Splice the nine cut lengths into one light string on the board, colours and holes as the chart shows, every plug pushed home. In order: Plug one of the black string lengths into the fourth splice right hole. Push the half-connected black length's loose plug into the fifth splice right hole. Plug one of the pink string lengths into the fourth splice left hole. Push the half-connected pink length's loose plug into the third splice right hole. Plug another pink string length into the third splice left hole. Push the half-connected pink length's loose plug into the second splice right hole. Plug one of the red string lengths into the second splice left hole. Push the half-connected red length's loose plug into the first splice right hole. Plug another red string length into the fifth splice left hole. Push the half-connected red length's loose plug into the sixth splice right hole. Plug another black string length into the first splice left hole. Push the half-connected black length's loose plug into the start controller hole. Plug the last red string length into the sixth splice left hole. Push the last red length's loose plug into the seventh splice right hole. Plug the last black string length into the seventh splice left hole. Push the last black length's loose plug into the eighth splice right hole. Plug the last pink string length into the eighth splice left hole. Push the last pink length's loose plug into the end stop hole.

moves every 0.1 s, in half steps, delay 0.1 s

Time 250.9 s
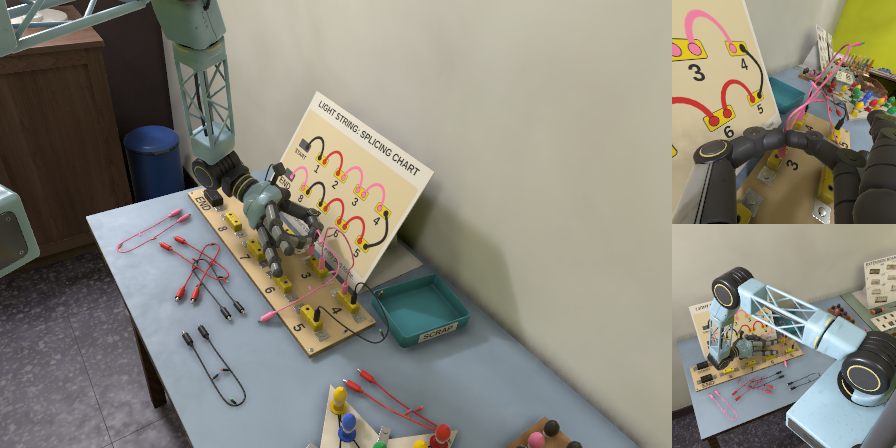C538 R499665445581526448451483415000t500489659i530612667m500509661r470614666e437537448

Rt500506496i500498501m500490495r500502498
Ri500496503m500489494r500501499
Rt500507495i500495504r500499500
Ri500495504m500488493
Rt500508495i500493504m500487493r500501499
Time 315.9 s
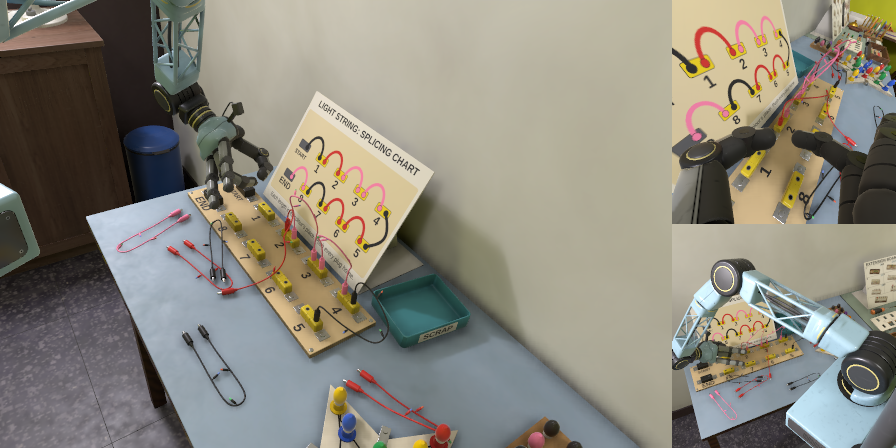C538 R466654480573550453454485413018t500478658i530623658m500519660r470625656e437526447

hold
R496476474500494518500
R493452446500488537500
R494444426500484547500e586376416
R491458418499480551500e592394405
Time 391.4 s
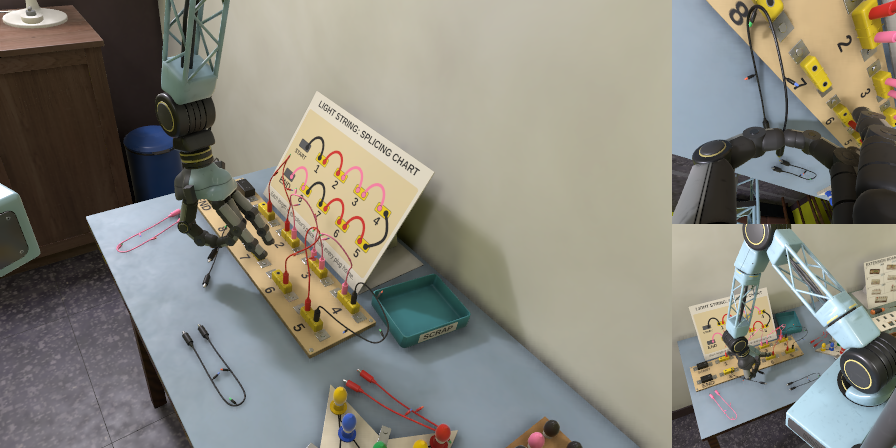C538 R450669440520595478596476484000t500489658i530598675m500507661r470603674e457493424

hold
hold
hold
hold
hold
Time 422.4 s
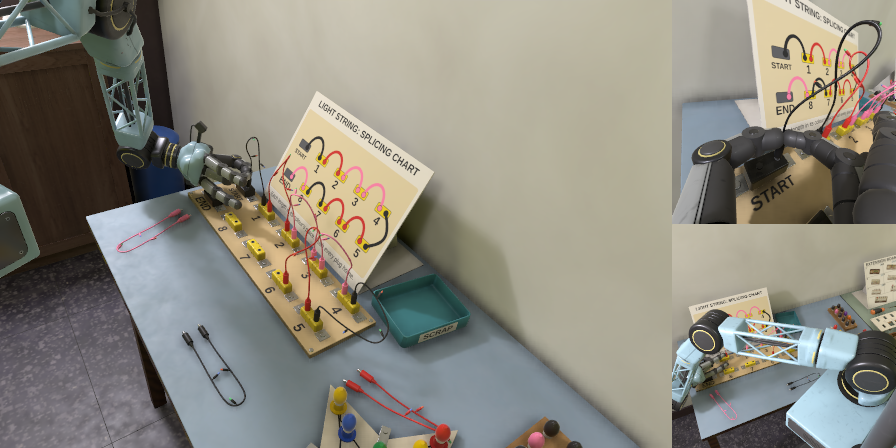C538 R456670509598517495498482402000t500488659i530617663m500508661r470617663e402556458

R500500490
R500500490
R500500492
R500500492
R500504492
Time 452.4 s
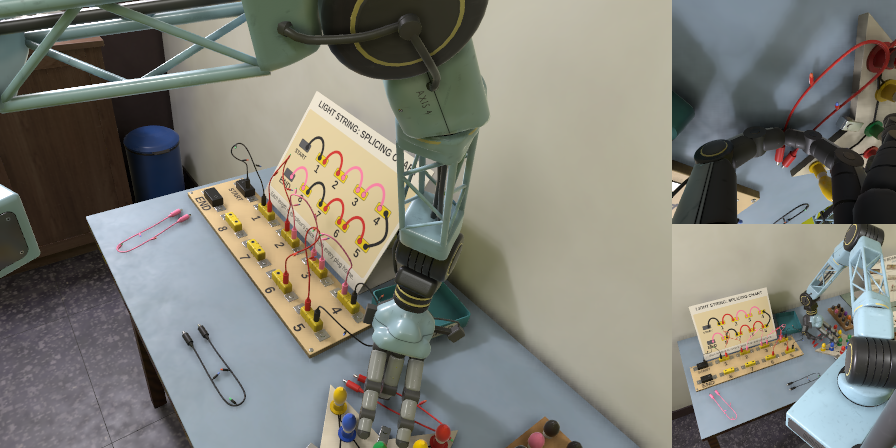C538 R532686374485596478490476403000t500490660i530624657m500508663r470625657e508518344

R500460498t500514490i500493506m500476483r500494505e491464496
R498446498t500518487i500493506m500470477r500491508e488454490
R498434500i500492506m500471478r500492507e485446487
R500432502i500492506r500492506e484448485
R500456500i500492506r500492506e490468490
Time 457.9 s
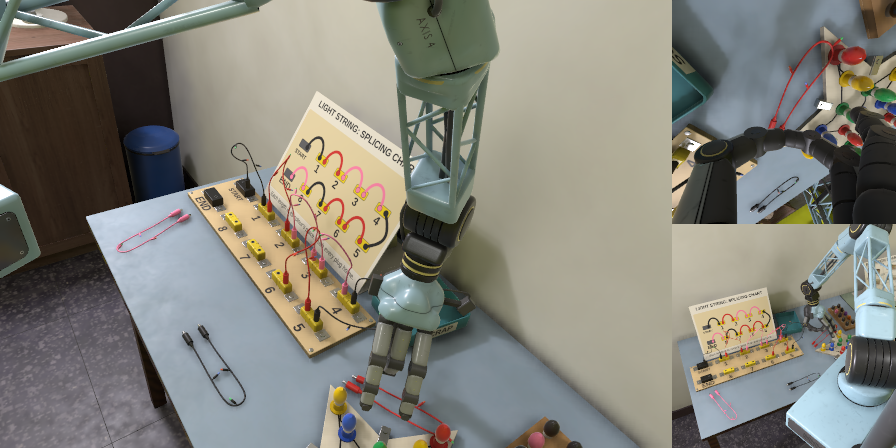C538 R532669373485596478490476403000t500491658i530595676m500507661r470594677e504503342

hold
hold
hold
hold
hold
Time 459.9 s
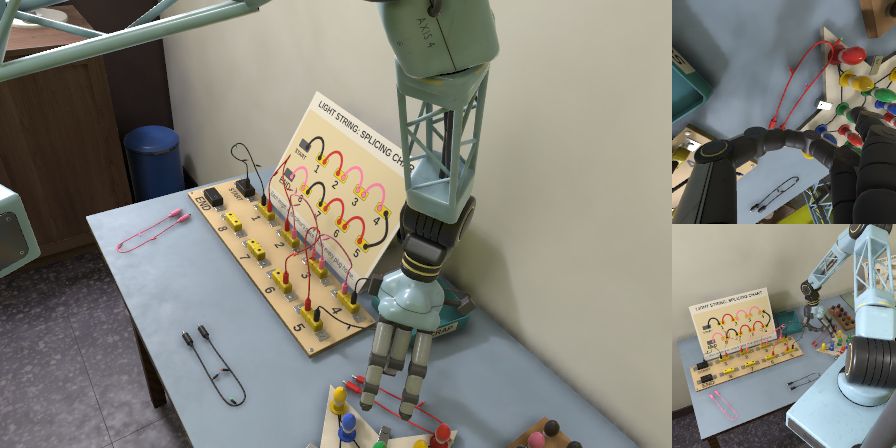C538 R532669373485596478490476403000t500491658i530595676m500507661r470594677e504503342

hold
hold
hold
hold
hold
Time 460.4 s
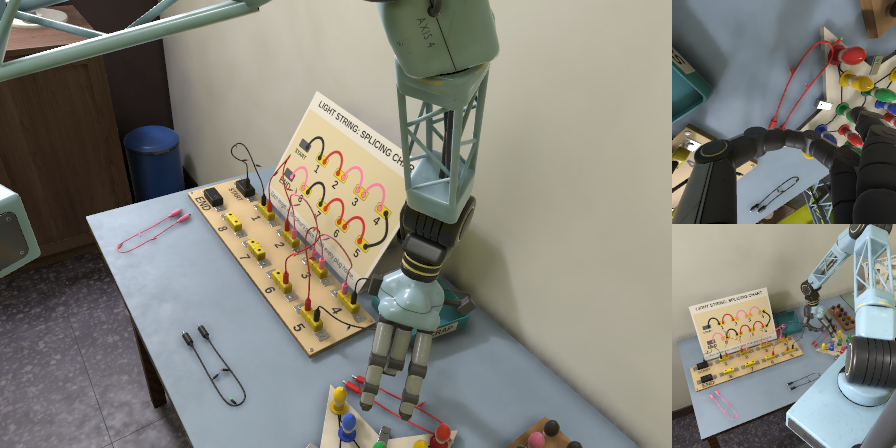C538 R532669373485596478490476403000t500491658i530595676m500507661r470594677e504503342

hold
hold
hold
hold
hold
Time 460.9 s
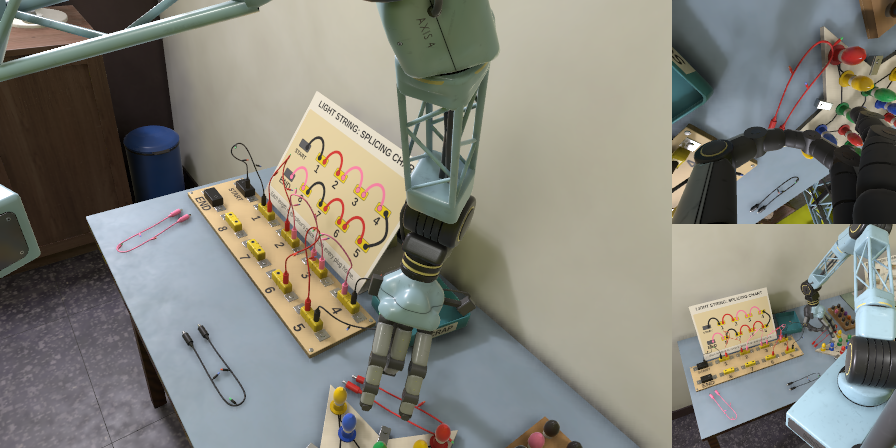C538 R532669373485596478490476403000t500491658i530595676m500507661r470594677e504503342

hold
hold
hold
hold
hold
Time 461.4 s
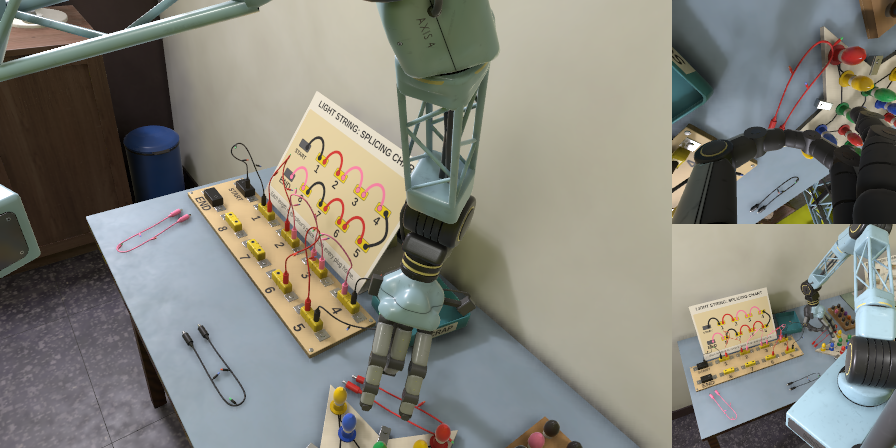C538 R532669373485596478490476403000t500491658i530595676m500507661r470594677e504503342

hold
hold
hold
hold
hold
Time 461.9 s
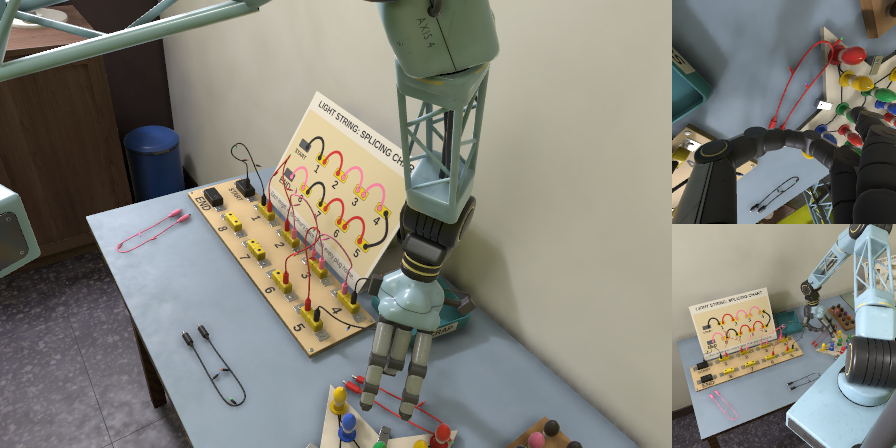C538 R532669373485596478490476403000t500491658i530595676m500507661r470594677e504503342

hold
hold
hold
hold
hold
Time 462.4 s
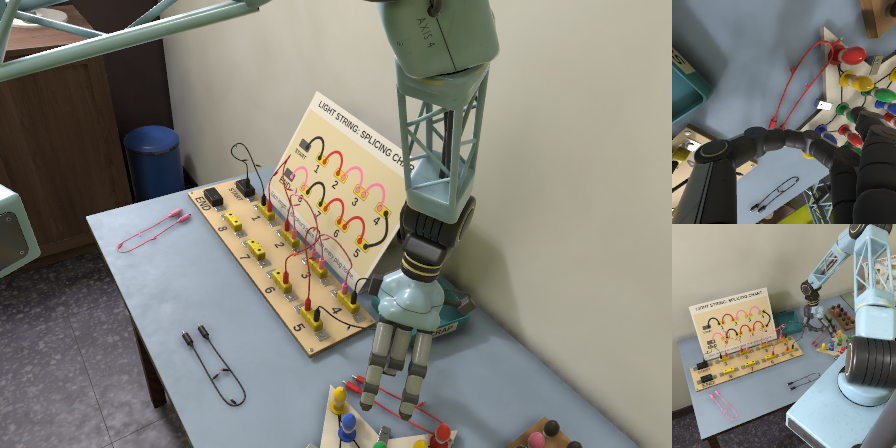C538 R532669373485596478490476403000t500491658i530595676m500507661r470594677e504503342

hold
hold
hold
hold
hold
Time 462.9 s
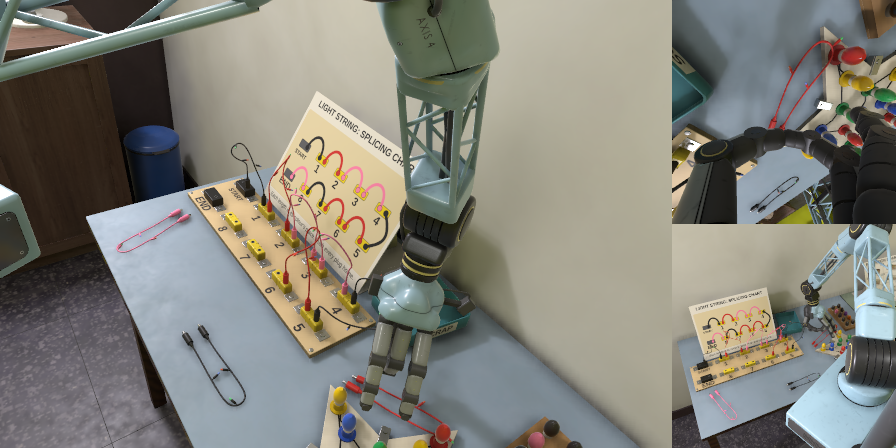C538 R532669373485596478490476403000t500491658i530595676m500507661r470594677e504503342

hold
hold
hold
hold
hold
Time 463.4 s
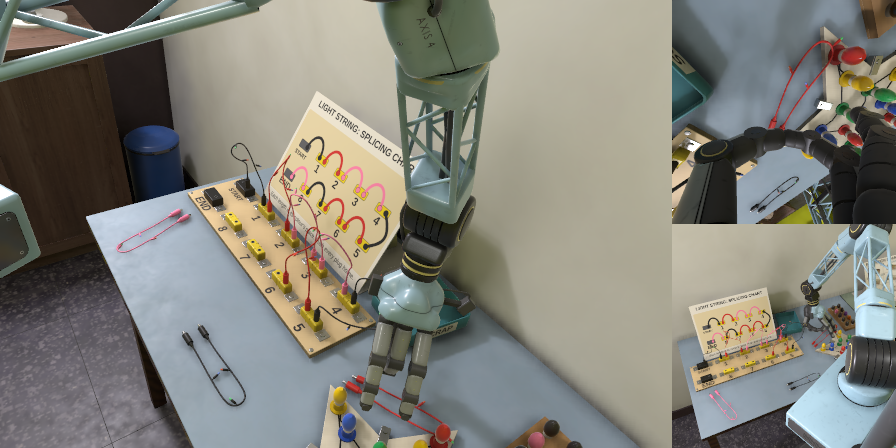C538 R532669373485596478490476403000t500491658i530595676m500507661r470594677e504503342

hold
hold
hold
hold
hold
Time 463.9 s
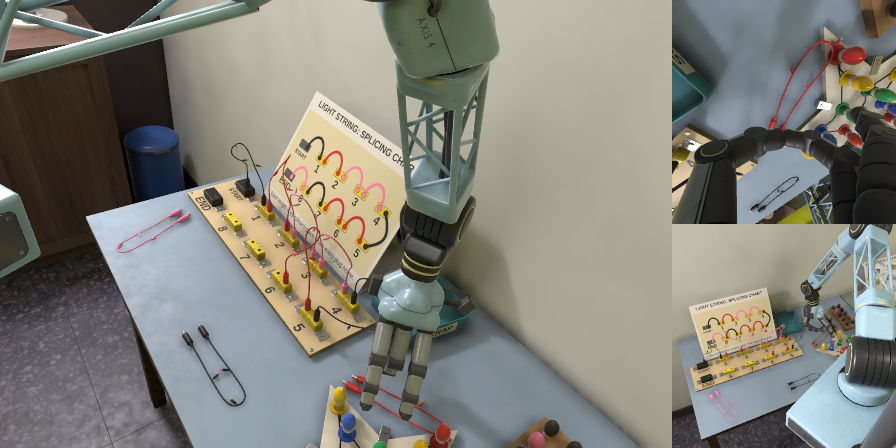C538 R532669373485596478490476403000t500491658i530595676m500507661r470594677e504503342

hold
hold
hold
hold
hold
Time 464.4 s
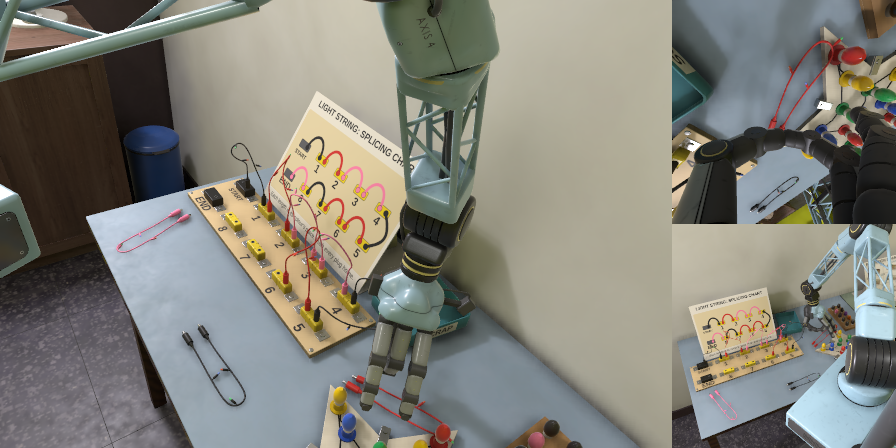C538 R532669373485596478490476403000t500491658i530595676m500507661r470594677e504503342

hold
hold
hold
hold
hold
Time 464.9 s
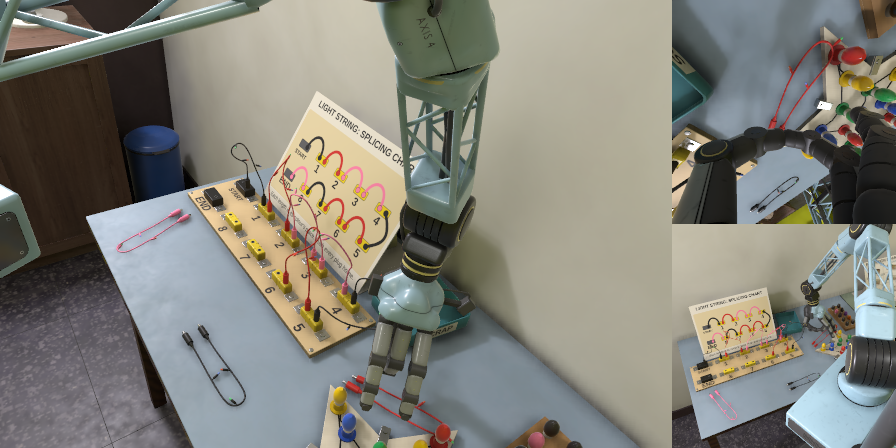C538 R532669373485596478490476403000t500491658i530595676m500507661r470594677e504503342

hold
hold
R502470500505486503500t500515489i500502499m500474480r500502499
R505444497509472504500t500506494i500512494m500487489r500513493
R507446494511462506500t500493499i500519490m500505497r500517491
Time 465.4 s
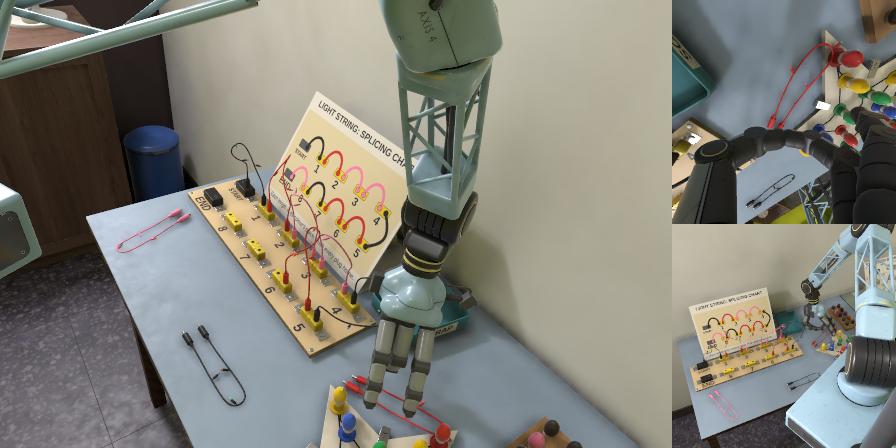C538 R532665373485597479497478402000t500491658i530595676m500507661r470595676e504502340

R505468495514456507500t500488501i500523486m500513499r500526482
R507486496516450509500i500519487r500520485
R507496494516446509500t500492501i500513490
R505500495516444507500
R503500497517444504500
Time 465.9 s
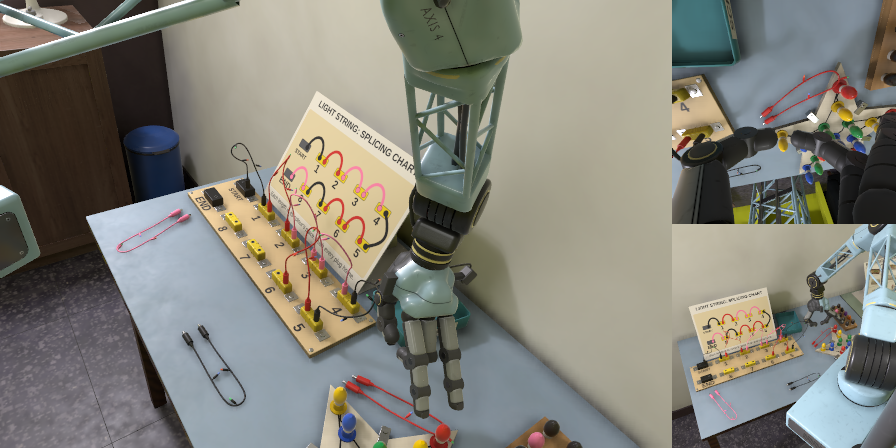C538 R534658372487598486542493410016t500479658i530624658m500519660r470623658e502498326

R503500497517444504500e498510453
R505500495515444503500
R505500497515444501500
R505502497516444501500
R505502493515444501500
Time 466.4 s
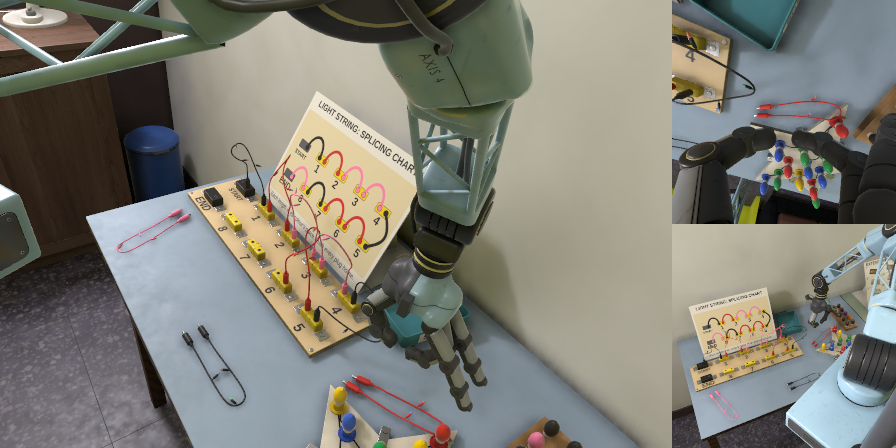C538 R536658371490599494583505445018t500478658i530624658m500519660r470624657e502501313

R503506495514444499500
R502508498514444497500
R502512498514446497500
R502514498514446497500
R503516497513444495500
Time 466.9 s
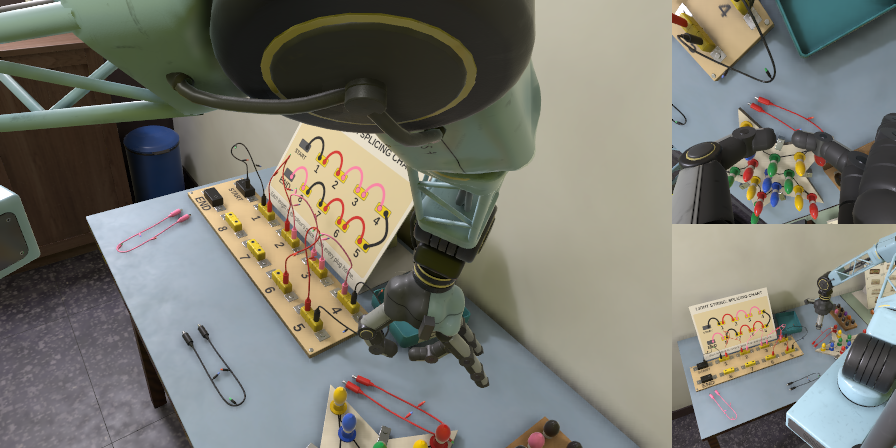C538 R537661371492600503600508496018t500478658i530624658m500519660r470624657e501508300

R502516498513444493500
R502516498513446493500
R499522496511450494500
R500528498511456494500
R500538500509466494500
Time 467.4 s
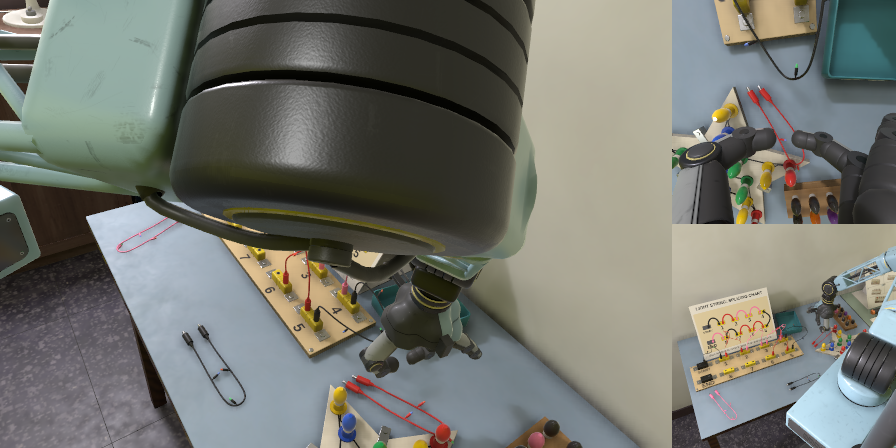C538 R537667370495599512587499550018t500478658i530624658m500520660r470624657e500520287

R500544500505476495500
R500532498502488498500
R500510500502496498500
hold
hold
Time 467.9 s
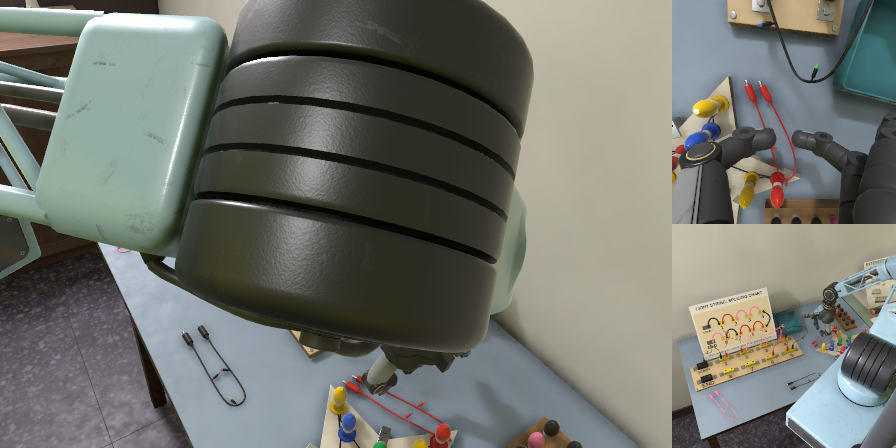C538 R537673370496599514580495560018t500478658i530624658m500520660r470624657e500525286

hold
hold
hold
R500522502
R500546502
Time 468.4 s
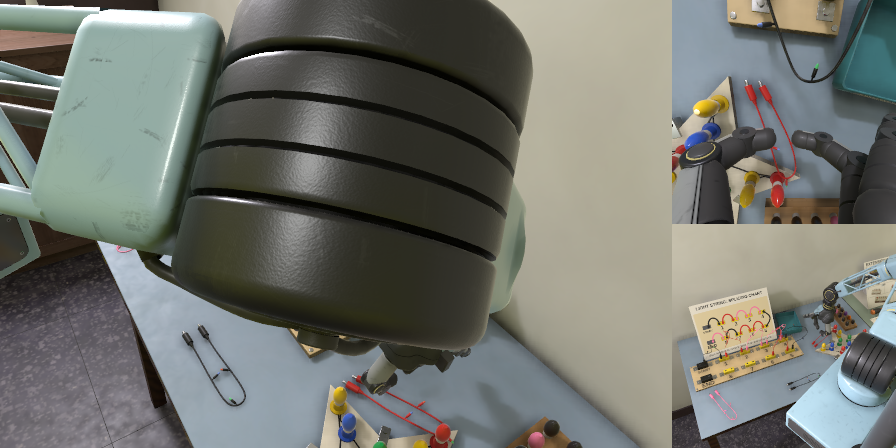C538 R537673370496599514580495559018t500478658i530624658m500520660r470624657e500525286

R498552502500502502500
R500542500
R500532500
R500526500
R500514500
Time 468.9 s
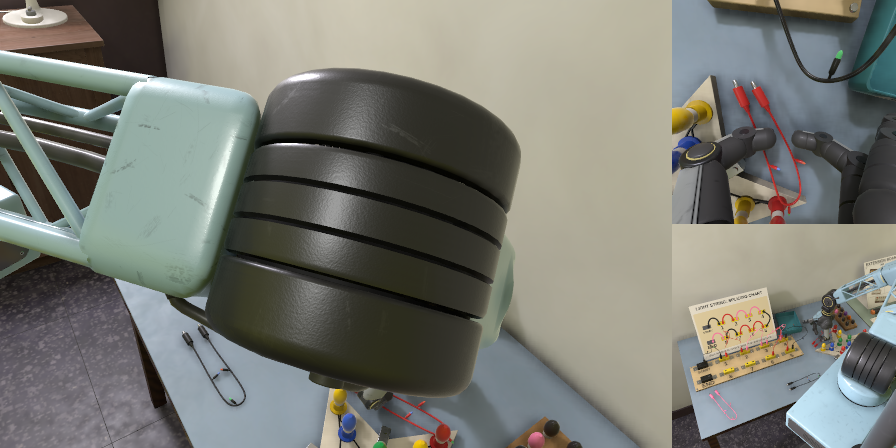C538 R537685371495599514581496559018t500478658i530624658m500520660r470624657e502534288

hold
hold
hold
hold
hold
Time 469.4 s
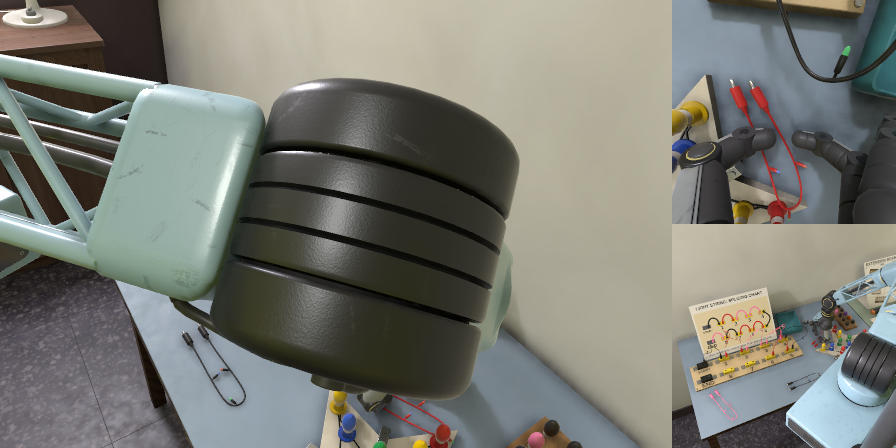C538 R537686371495599514581495559018t500478658i530624658m500520660r470624657e503535288

R498502500
R500504500
R500506500
hold
Rt500500501
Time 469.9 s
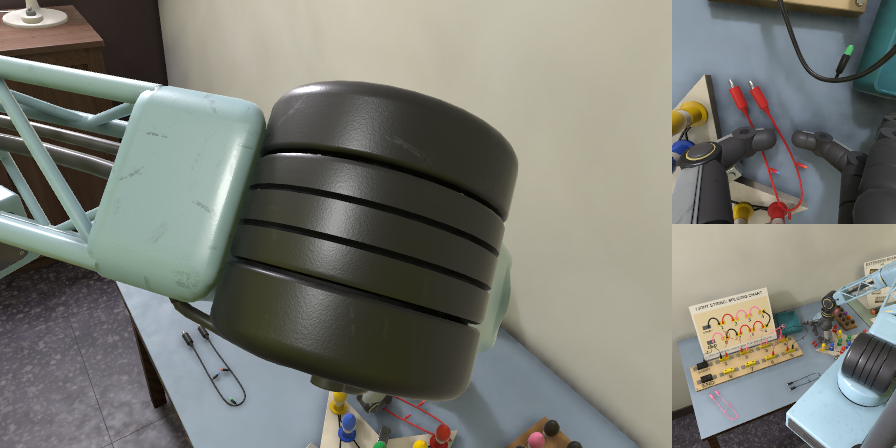C538 R537687370495599514581495559017t500479657i530624658m500520660r470624657e503536289

R500504500
hold
Rt500500502
Rt500502501m500498500
Rt500504501m500495500
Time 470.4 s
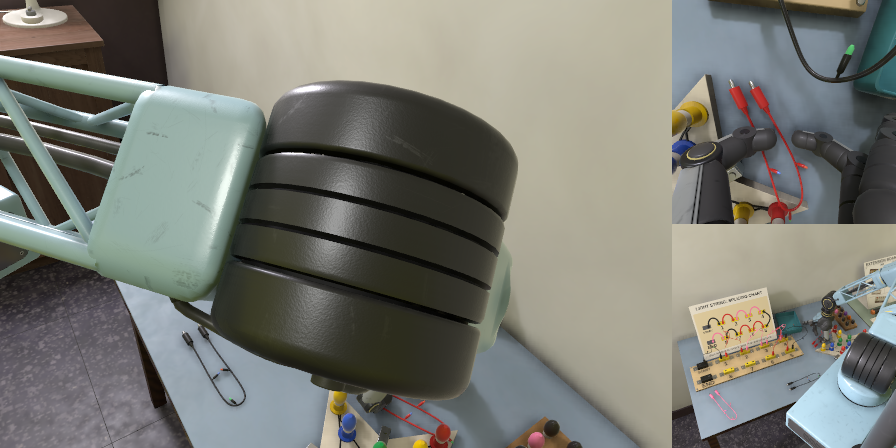C538 R537687370495599514581496559017t500479657i530624658m500519660r470624657e503536289

hold
Rt500504501m500495500
Rm500495500
Rt500503501m500495500
Rt500503501m500495500
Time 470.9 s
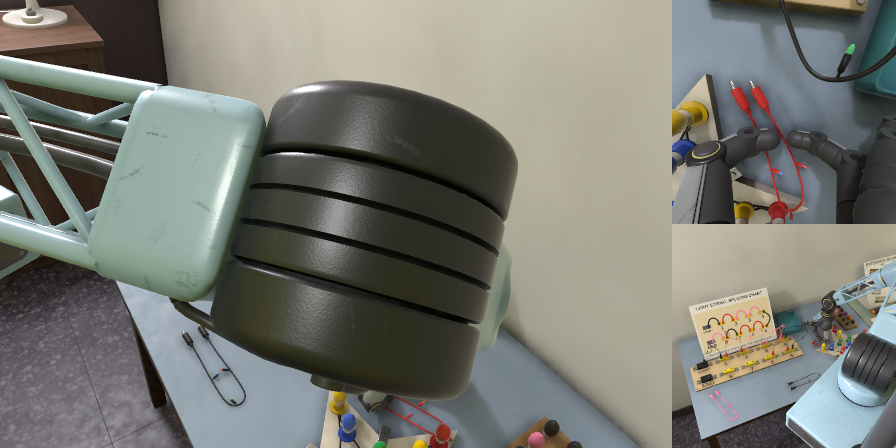C538 R537687370495599514581496559005t500484657i530624658m500512660r470624657e503536289

Rt500503500m500495500
Rt500503500m500495500
Rt500504500m500495500
Rm500495500
Rt500504501
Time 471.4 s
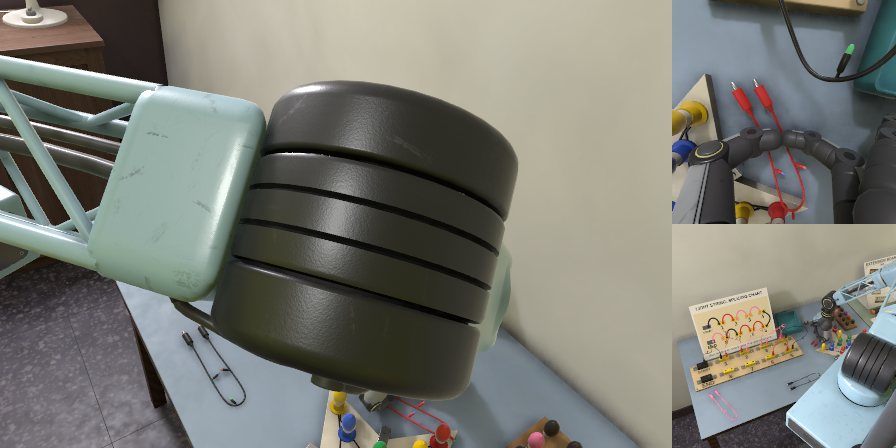C538 R537687370495599514581495559000t500487657i530624658m500506660r470624657e503536289

Rt500501500m500498499
Rt500507496i500498501m500488492r500497503
Rt500513492i500495504m500478485r500495505
Rt500517489i500492507m500473480r500493506
Ri500493506r500492506
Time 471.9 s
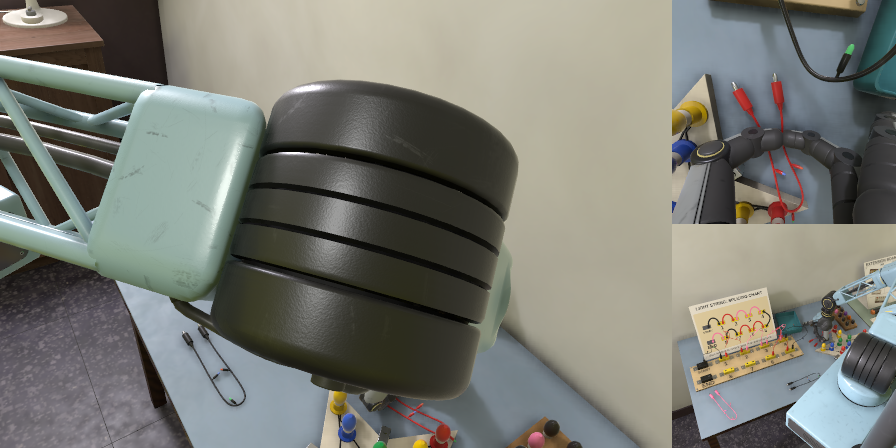C538 R537687370496599514581495559000t500488657i530617663m500505660r470622660e503536289

Ri500494504r500492506
Ri500495504r500492506
Ri500497502r500492505
Rr500492505
Rr500492505
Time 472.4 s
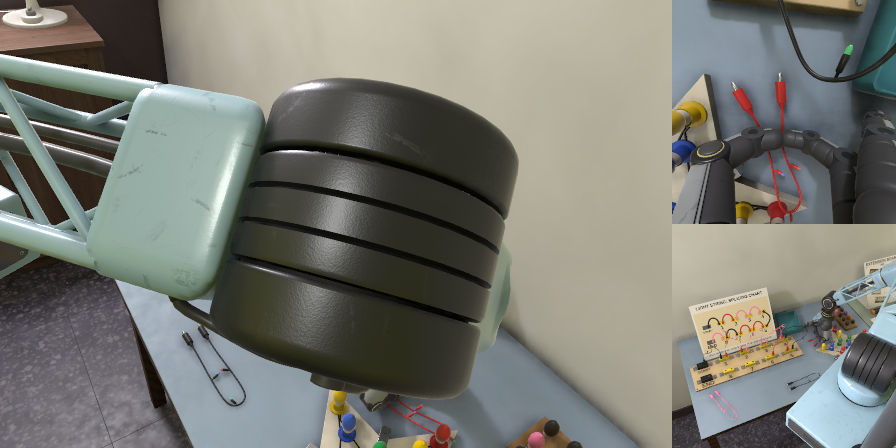C538 R537687371496599515581494559000t500488658i530608670m500505660r470615665e503535289

Ri500498501r500492505
Rr500492505
R498502500i500497502
R498490500i500496502r500492505
R498476500r500492505
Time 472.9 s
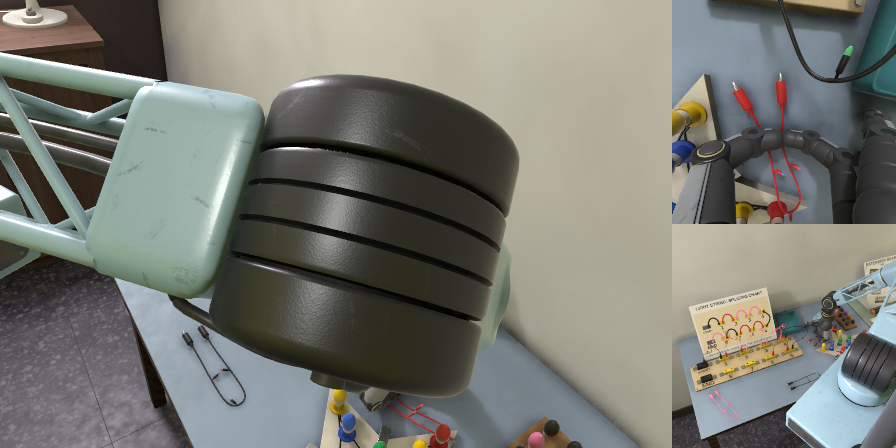C538 R537686371497599515581494559000t500488658i530606671m500505660r470612666e503535288

R500460498i500498501r500492505
R500458498i500497501r500492504
R500474500t500513492i500496502m500478485r500492504
Rt500510494i500494503m500483489r500491504
Rt500508495i500494503m500486491
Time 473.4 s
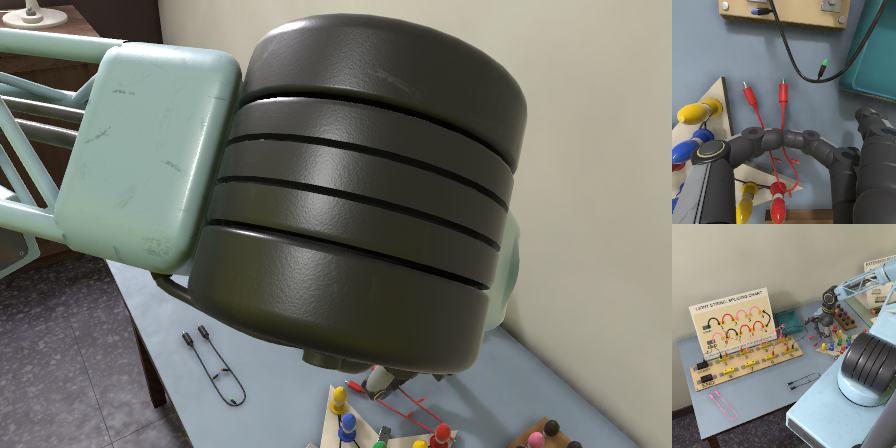C538 R537678370496599514581495559000t500488658i530600674m500505660r470599673e501529287

Ri500496502r500495503
Rm500486491
Rr500499501
hold
hold
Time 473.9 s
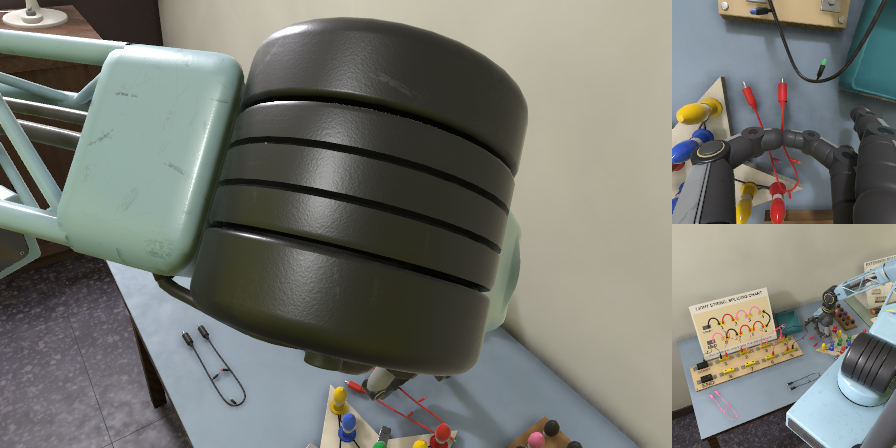C538 R537678370495599514581495559000t500488658i530596677m500506661r470594677e501529287

R528498508499500496500i500500499
R558498514498500492500
R569498518498500490500i500499500r500501500
R569498516500500490500
R565498517500500490500t500510494m500483489
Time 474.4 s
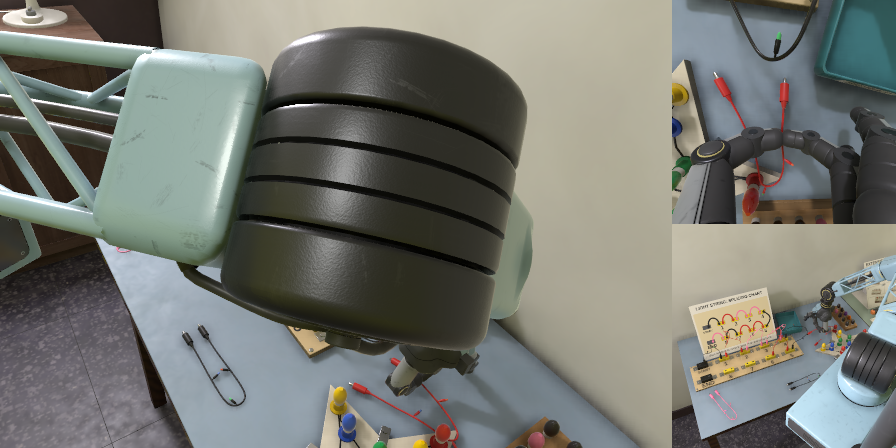C538 R549678373501599513580492559000t500488658i530595676m500506661r470594676e503531291

R558504514498500492500t500512493m500481487
R546512515499500494500t500513492m500478485
R535520513m500479485r500499500
R531526510
R526528509t500510494i500498501m500483489r500497501
